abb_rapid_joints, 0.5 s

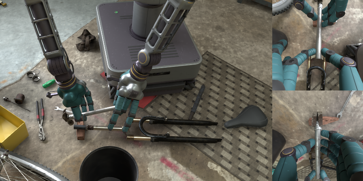R joints 67 102 29 62 102 -28 6, 480 -421 173, 5 23 -97, -99 14 -2, 17, tips 0 -23 231, 37 22 234, 0 22 234, -37 21 233. L joints -11 115 0 62 34 3 -31, 505 -256 228, 0 -37 -93, -99 11 -5, 16, tips 0 27 231, 37 -125 232, 0 -17 234, -37 -125 232. Torso joints 20. Camera 1372 -421 1402, -62 18 -76, 20 98 7
T_ROB_R: MoveAbsJ [66.8,102.0,28.7,61.7,102.2,-27.6,6.3], vmax, fine, tool0;
T_ROB_R: g_MoveTo 17.1;
T_ROB_R: Set_thumb [0.0,-23.3,230.8];
T_ROB_R: Set_index [36.8,22.4,234.0];
T_ROB_R: Set_middle [0.0,22.1,233.8];
T_ROB_R: Set_ring [-36.8,21.4,233.2];
T_ROB_L: MoveAbsJ [-11.1,115.3,0.2,61.6,34.4,3.1,-30.5], vmax, fine, tool0;
T_ROB_L: g_MoveTo 16.0;
T_ROB_L: Set_thumb [0.0,26.9,231.4];
T_ROB_L: Set_index [36.8,-125.4,231.7];
T_ROB_L: Set_middle [0.0,-17.4,233.9];
T_ROB_L: Set_ring [-36.8,-124.7,231.7];
Set_torso [20.0];

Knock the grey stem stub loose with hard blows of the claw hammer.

T_ROB_R: MoveAbsJ [51.8,93.0,10.5,76.1,72.2,-21.6,59.0], vmax, fine, tool0;
T_ROB_R: g_MoveTo 2.2;
T_ROB_R: Set_thumb [0.0,-8.8,224.3];
T_ROB_R: Set_index [36.9,12.2,230.2];
T_ROB_R: Set_middle [0.0,15.4,231.4];
T_ROB_R: Set_ring [-36.9,15.4,231.4];
T_ROB_L: MoveAbsJ [-10.7,115.9,-0.1,60.5,34.3,3.6,-30.7], vmax, fine, tool0;
T_ROB_L: g_MoveTo 1.4;
T_ROB_L: Set_thumb [0.0,9.1,224.3];
T_ROB_L: Set_index [36.9,-125.3,231.8];
T_ROB_L: Set_middle [0.0,10.6,221.2];
T_ROB_L: Set_ring [-36.9,-124.1,231.9];
Set_torso [21.3];
